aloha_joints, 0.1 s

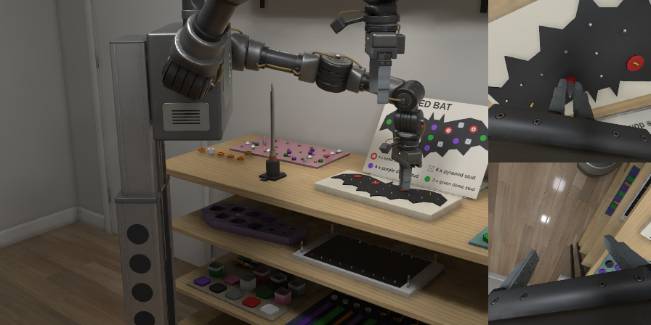R joints -27 142 34 98 -77 43 131, 477 -416 450, 0 0 -100, 0 100 0, 110. L joints 80 0 -106 26 -74 9 135, 662 173 46, 0 0 -100, -28 96 0, 13. Torso joints 782. Base. Camera 286 -1647 679, -6 95 -29, 100 6 -2
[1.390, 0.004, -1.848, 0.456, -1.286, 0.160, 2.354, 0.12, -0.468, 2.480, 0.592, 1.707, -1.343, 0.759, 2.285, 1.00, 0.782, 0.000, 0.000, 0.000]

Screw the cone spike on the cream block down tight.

[1.411, 0.020, -1.924, 0.534, -1.248, 0.213, 2.152, 0.00, -0.467, 2.481, 0.591, 1.706, -1.344, 0.760, 2.282, 1.00, 0.781, 0.000, 0.000, 0.000]
